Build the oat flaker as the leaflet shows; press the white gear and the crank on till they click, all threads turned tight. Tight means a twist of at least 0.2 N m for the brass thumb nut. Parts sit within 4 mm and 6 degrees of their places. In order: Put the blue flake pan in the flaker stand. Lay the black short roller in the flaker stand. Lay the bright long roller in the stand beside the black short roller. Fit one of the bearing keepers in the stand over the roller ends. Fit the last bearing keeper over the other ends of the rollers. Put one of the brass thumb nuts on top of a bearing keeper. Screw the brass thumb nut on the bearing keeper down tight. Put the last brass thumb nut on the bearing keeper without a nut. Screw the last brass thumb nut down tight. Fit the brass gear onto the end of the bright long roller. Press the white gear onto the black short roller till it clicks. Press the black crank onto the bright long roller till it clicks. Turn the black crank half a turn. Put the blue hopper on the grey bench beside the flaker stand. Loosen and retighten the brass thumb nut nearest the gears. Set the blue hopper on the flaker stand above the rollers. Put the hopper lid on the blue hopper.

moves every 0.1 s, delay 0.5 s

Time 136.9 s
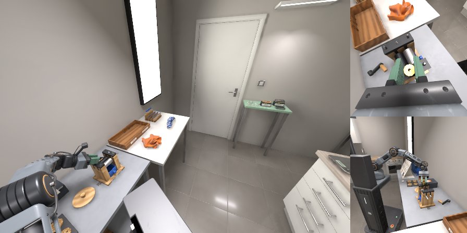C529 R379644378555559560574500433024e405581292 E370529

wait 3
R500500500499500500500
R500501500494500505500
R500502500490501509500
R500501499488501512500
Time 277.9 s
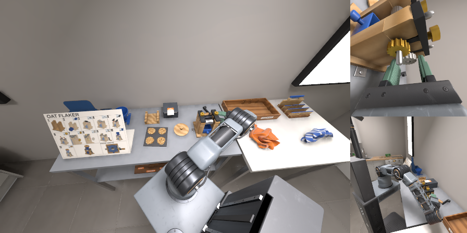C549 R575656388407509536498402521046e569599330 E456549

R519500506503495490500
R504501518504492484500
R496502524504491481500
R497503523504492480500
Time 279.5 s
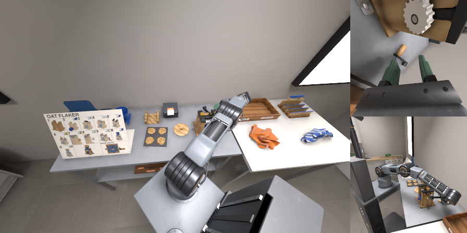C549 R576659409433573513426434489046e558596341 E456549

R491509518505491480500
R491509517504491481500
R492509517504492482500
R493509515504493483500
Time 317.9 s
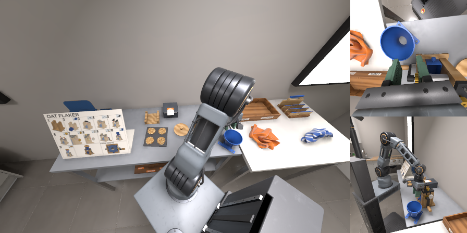C549 R579641355510598483400509497036e531544310 E456549

R483495530506538500500
R482499530506537500500
R483501528506534500500
R488501520505525499500
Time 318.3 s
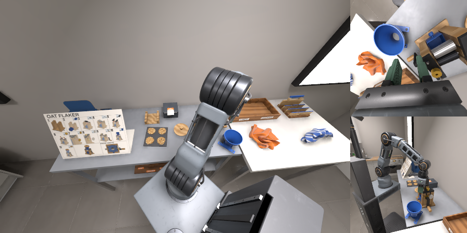C549 R577635363504599488411509545036e530544311 E456549

R494501511503515500500
R498500505501506500500
R500500502500502500500
hold
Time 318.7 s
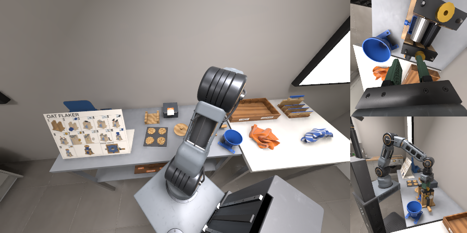C549 R569633377500600497454502589036e529546315 E456549

R500500500
hold
hold
R500508500
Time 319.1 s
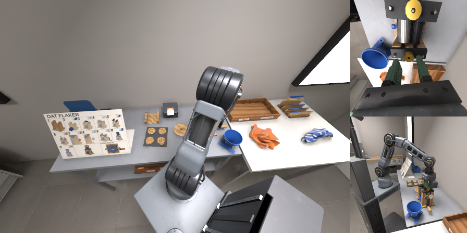C549 R567634380500600500466500594036e529546316 E456549

R501516500
R501519500
R501516499501500500500
R500509499
hold
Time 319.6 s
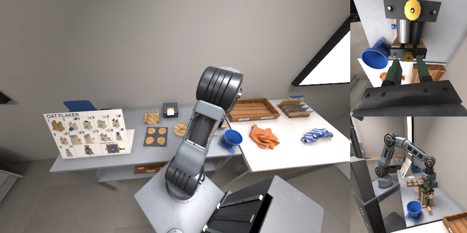C549 R567635381500600500466500594036e529547317 E456549

hold
R500500500500500500464
hold
hold
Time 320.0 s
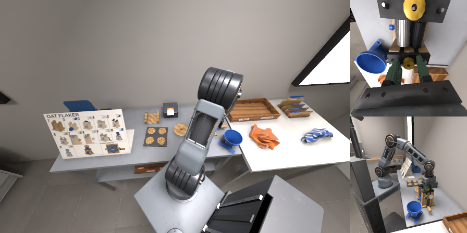C549 R568641380500600500466500594036e530548319 E456549

hold
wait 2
R500500500500496500500
R500500500500475500500
R500500500500453500500
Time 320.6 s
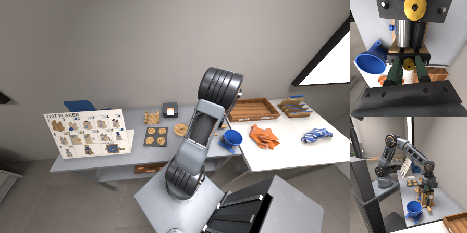C549 R568641380500600501466499594026e530548319 E456549

R500500500500443500500
R500500500500442500500
R500500500500441500500
R500500500500445500500
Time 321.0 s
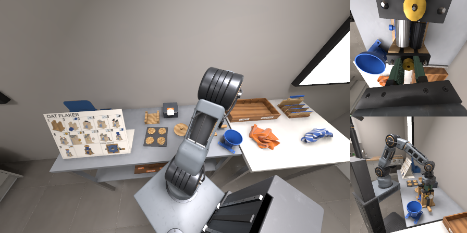C549 R568641380500600500461500592025e530548319 E456549

R500500500500465500500
R501500500500486500500
hold
hold
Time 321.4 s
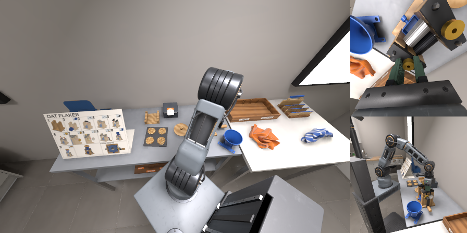C549 R567641381500600500406500533025e530548319 E456549

R501500500500501500519
hold
hold
hold
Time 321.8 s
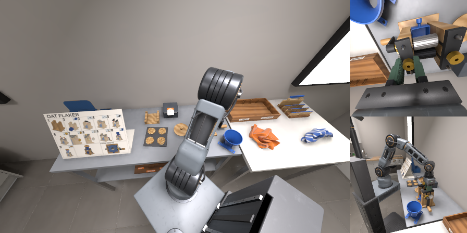C549 R567641381500600500400500491025e530548319 E456549

hold
hold
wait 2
R499501500
R499507500
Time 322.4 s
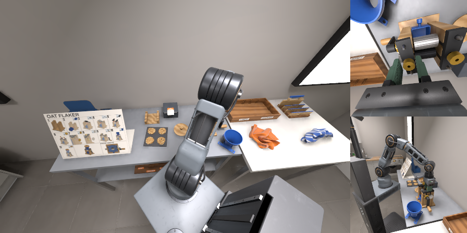C549 R568641381500600500400500491042e530548319 E456549

R500513500
R500516500
R500516500
R499510500
hold
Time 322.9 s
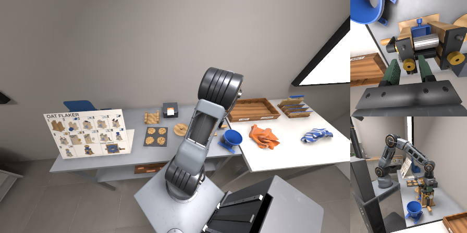C549 R567642381500600500400500492044e531548319 E456549

hold
hold
R500500500500500500460
R500500500500500500460
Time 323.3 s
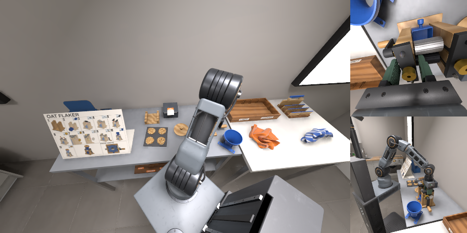C549 R567648381500600500400500492044e532550322 E456549

R500500499500500500460
hold
hold
R500500500500500500464
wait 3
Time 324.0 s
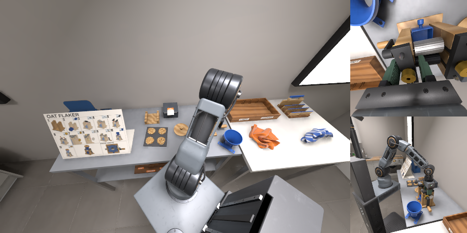C549 R567649381500600500400500492036e532550322 E456549

hold
hold
hold
R500500501499501500510
R500500501499501500507
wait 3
R500500500500500500500
hold
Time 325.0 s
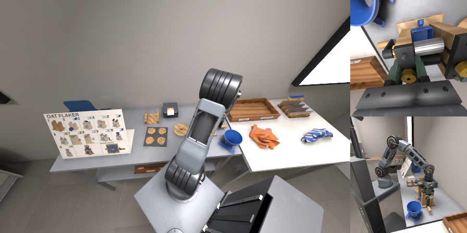C549 R567648381500600500400500491030e532550322 E456549

hold
R500496500
R500489500
R500484500
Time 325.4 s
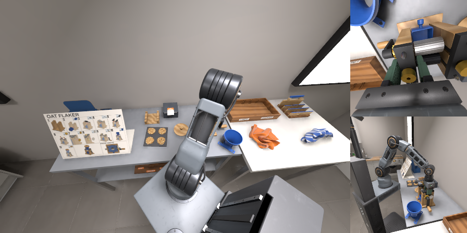C549 R567649381500600500400500492037e532550322 E456549

R500483500
R500487501
R500494500
R500499500
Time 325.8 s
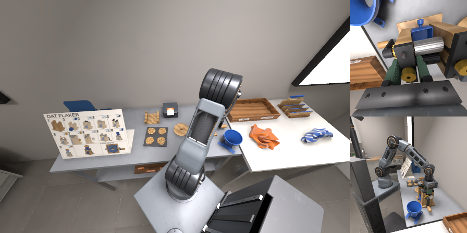C549 R567646381500600500400500492037e532550321 E456549

hold
hold
R500500500500500499463
hold
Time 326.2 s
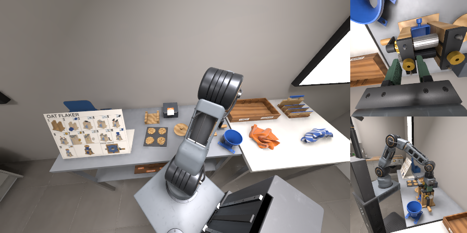C549 R567641381500600500400500492037e530548319 E456549

hold
hold
hold
R500500500
R500500500500511500500
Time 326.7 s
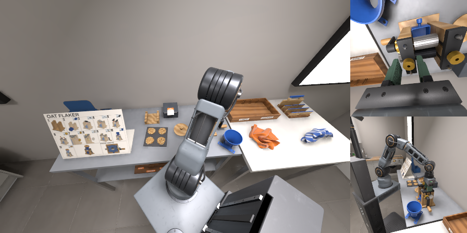C549 R567641381500600500400500492037e530548319 E456549

R500500500500532500500
R500500500500547500500
R500500500501552500500
R500500499501553500500
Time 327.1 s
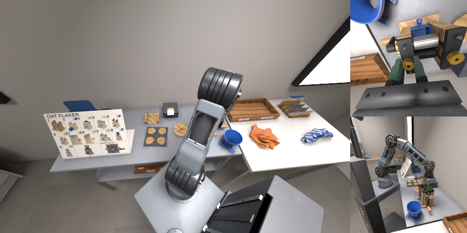C549 R567641381500600500400500492025e530548319 E456549

R500500499500553500500
R499500499500552500500
R499501500500552500500
R499501500500541500500
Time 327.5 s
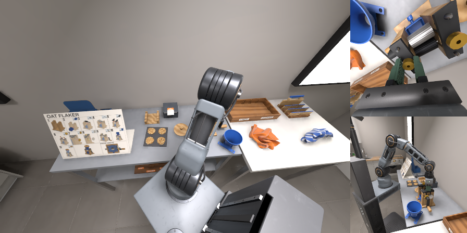C549 R567641381500600500413500549025e530548319 E456549

R500500500500521500500
R500500500500507500500
hold
hold
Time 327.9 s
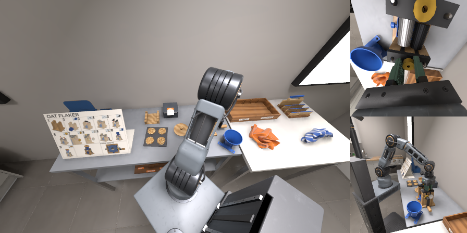C549 R567641381500600500472500596025e530548319 E456549

R500500500500501500512
hold
hold
hold
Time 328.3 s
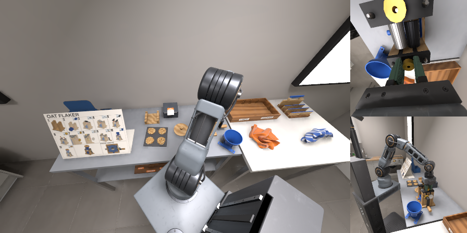C549 R567641380500600500490500599024e530548319 E456549

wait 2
R501492499500502500500
R502477497501504500500
R506473490502513501500
R512485481504526502500
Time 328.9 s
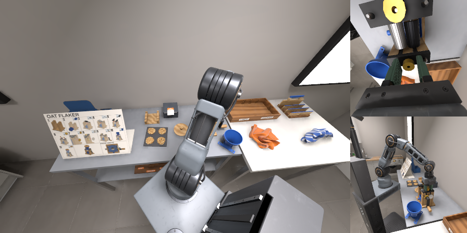C549 R567641380500600500490500600036e530548319 E456549

R517497476505535503500
R518500474506537503500
R517500473506537503500
R517500473505538503500
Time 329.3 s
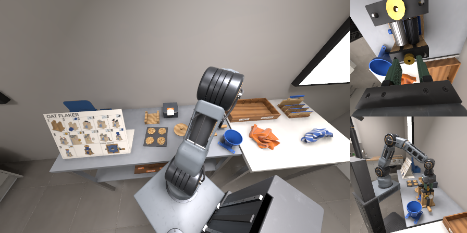C549 R569634379500600502500498600036e529546315 E456549

R518500474505538503500
R518500475506537503500
R518501474506537503500
R518502473505538503500
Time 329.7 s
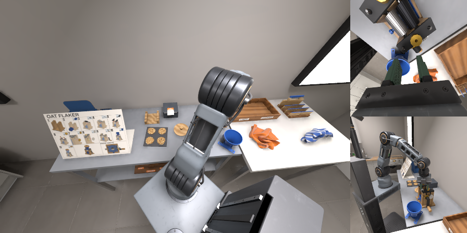C549 R576633368498599511551492586036e529542307 E456549

R518505474505538503500
R518509475505537502500
R517513476505537502500
R516516477505537503500
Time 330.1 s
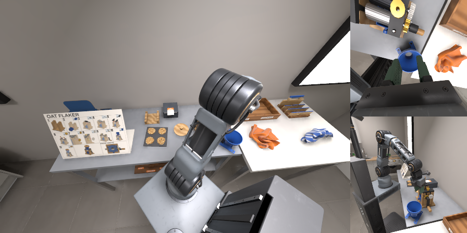C549 R583633357502598519589489544036e528540300 E456549

R515517478505536503500
R514518479505535502500
R512515484504529502500
R508510490503519501500
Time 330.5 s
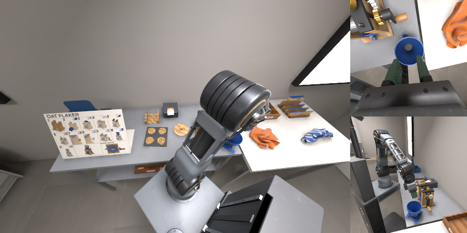C549 R591637346510597524599492489036e529540296 E456549

R504505495501509500500
R501501497500503500500
R500500499500501500500
hold
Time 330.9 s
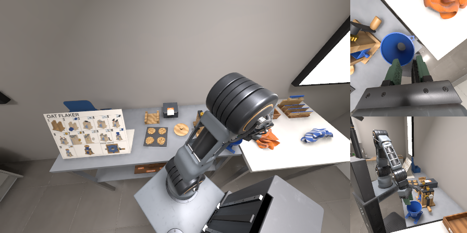C549 R596644338518595524584498446036e532541296 E456549

hold
hold
R502513504500499500500
R505527507
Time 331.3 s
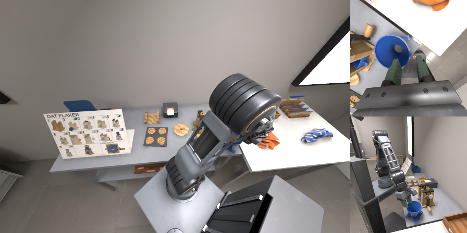C549 R598646335520595523576500435036e533541296 E456549

R506530507500499501500
R505524506
R504519505
R503517504
R502510503
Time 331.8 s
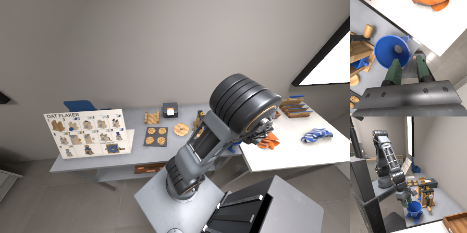C549 R599649337520595524577500436036e538543298 E456549

hold
hold
hold
R500500499500500500464
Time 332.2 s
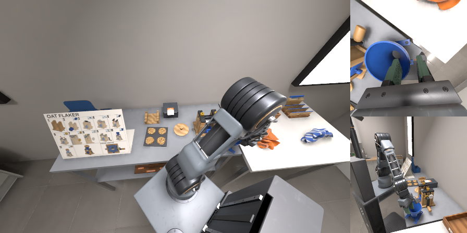C549 R601659339519595524577501436036e545548302 E456549

hold
hold
hold
hold
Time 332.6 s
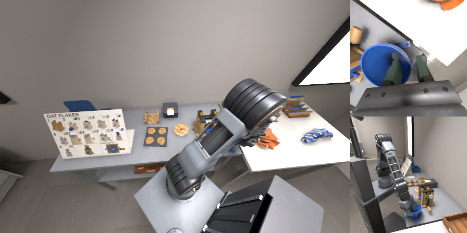C549 R601661340519595524577500436036e546548303 E456549

hold
hold
hold
hold
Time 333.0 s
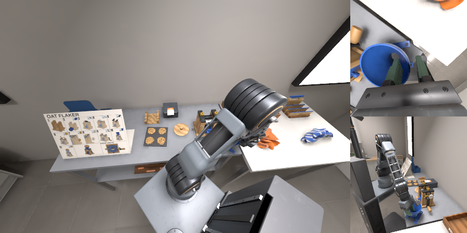C549 R601661339519595524577500436025e546548303 E456549

hold
R500485501
R499469501500499500500
R491459501500495500500
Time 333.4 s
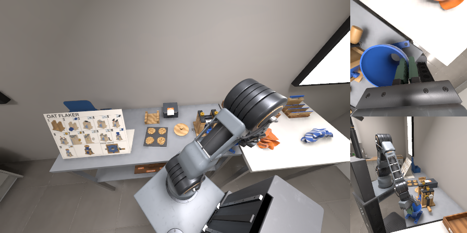C549 R601661339519595524577500436006e546548303 E456549

R482456502500490500500
R477454502500487500500
R475452502500486500500
R474452504500485500500
R473454507500485501500
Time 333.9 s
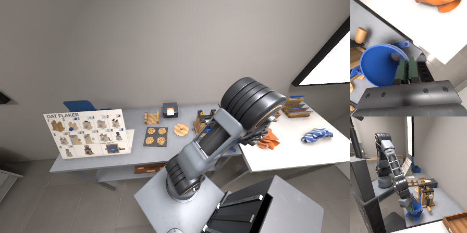C549 R601655340519595524578500437006e542546301 E456549

R470458514500485501500
R467466521500486500500
R467476533500486500500
R470485542500486501500
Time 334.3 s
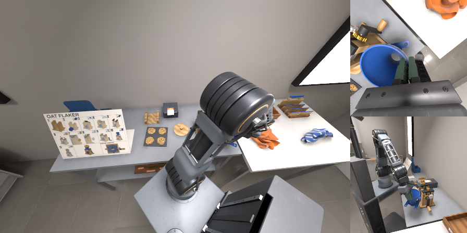C549 R591633340515595527588500453006e522538291 E456549

R480492550500485501500
R488496553500486501500
R493502553501486500500
R495507549501488500500
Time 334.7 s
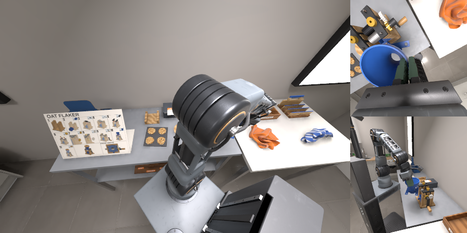C549 R578616347509595529596499473006e512536286 E456549

R497507535501491500500
R498504521501495501500
R499501510
R500500504500499500500
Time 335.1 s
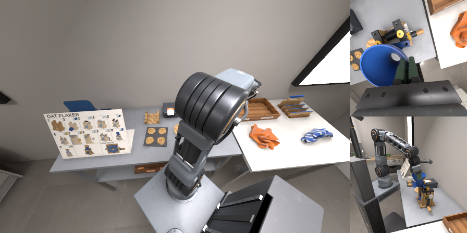C549 R570613368502596529600500494006e518538295 E456549

hold
hold
hold
R500504500
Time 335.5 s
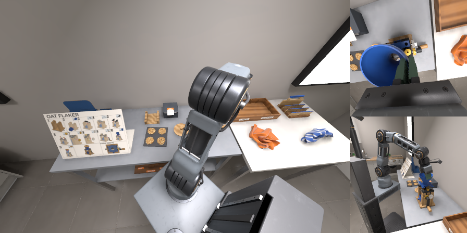C549 R569615381499595530600500505006e523540302 E456549

R499508500
R499510500500499501500
R499511499
R500512499
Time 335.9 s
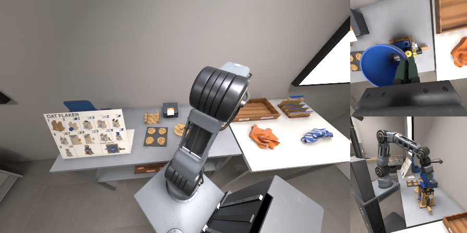C549 R569615381499595530600500506006e523540302 E456549

R500513500
R500512500499500500500
R500509500
hold
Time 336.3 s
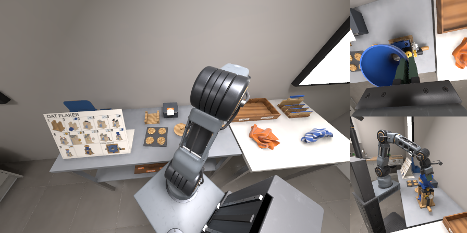C549 R569619381498595530600500506006e524540303 E456549

hold
hold
R500502500500500500540
hold
